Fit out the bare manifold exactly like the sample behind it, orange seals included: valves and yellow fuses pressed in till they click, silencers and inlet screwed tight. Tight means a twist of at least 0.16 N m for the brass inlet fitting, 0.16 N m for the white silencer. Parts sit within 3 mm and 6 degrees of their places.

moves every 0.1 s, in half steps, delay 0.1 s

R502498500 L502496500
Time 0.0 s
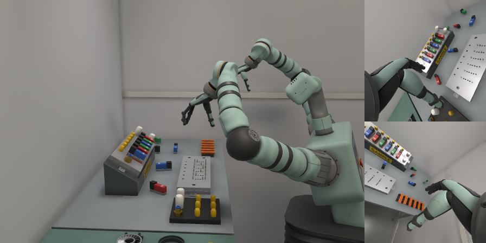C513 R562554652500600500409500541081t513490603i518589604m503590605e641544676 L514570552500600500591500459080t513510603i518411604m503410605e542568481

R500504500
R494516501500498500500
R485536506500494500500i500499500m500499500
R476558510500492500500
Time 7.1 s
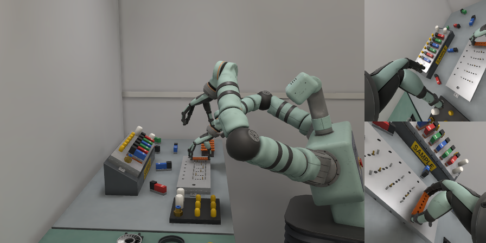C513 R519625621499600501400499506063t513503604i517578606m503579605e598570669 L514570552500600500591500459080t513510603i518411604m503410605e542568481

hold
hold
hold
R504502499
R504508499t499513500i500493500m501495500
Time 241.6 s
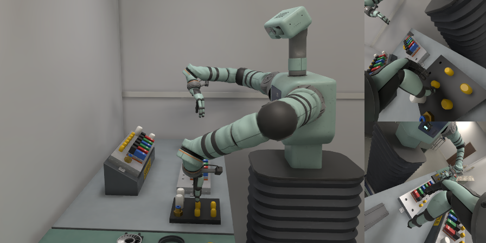C513 R519582655500600500522500402080t513493604i518586605m504586605e577545706 L512622516500600500493500400028t512481604i517440605m503440605e555545450

hold
hold
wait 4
L504504499
L505512497500500502500e495498503
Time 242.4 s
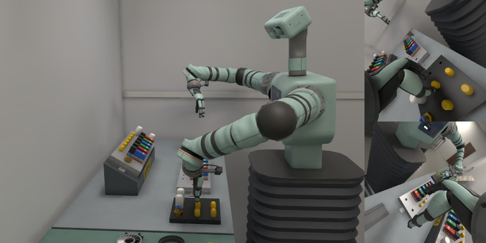C513 R519582655500600500522500402080t513493604i518586605m504586605e577545706 L512623517500600500493500400028t512481604i517440605m503440605e555545450

L505520497e495504503
L504522499t500497500i500502500m500503500
L502518500t500495500i500504500m500506500
L502512500
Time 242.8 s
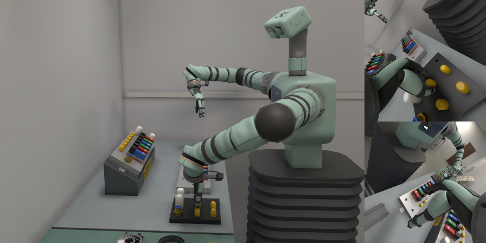C513 R519582655500600500522500402080t513493604i518586605m504586605e577545706 L512627516500600500493500400026t513480604i517441605m503442606e554546450

L502504500t500496500i500504500m500506499
Lt500496500i500504500m500506499
Li500504500m500505500
Lt500496500i500504500m500504500
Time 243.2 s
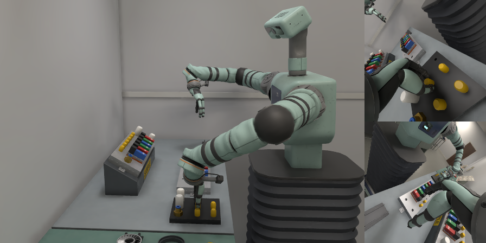C513 R519582655500600500522500402080t513493604i518586605m504586605e577545706 L512629516500600500493500400014t513475604i517447605m503449605e554547451

Lt500501500i500504500m500499500
Li500504500
Lt500497499i500501499m500502499
Lt501491498i500503499m500504499
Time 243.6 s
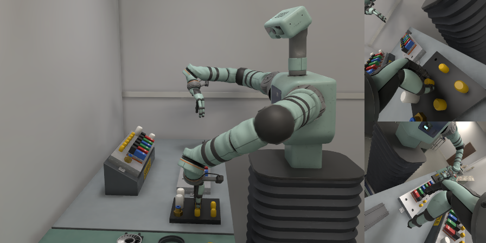C513 R519582655500600500522500402080t513493604i518586605m504586605e577545706 L512628516500600500493500400014t513476605i518449606m503449605e554547451

L502496500t500493499i500502499
L502486500i500503499
L501474504t500494498i500505498
L499464523t500492498m500504499
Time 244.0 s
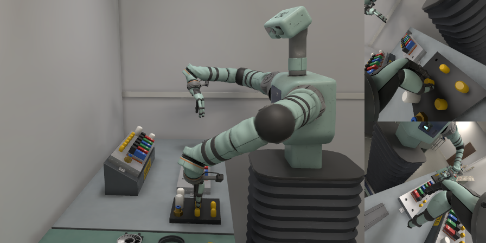C513 R519582655500600500522500402080t513493604i518586605m504586605e577545706 L512626516500600500493500400011t513474605i518450605m503450605e554546450

L499456546
L495444565
L492436578
L492436586
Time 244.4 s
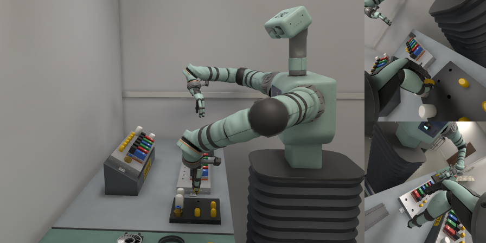C513 R519582655500600500522500402080t513493604i518586605m504586605e577545706 L511615530500600500493500400010t513473605i518450605m503451605e548542454

L493444590e444478548
L492454596e440480558
L491464601
L490476605t501491497m501504498
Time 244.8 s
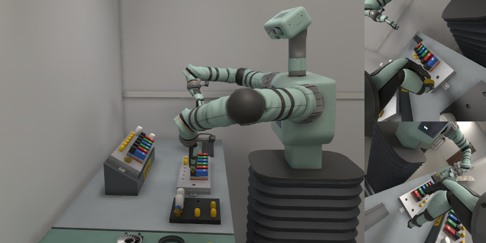C513 R519582655500600500522501402080t513493604i518586605m504586605e577545706 L508604551500600500493500400010t513473605i518450605m503451605e536538466

L492492605t501490497i499505499
L490502605t501488496i499506498m501505497
L490514603e448510594
L491526601i500507498m500505498
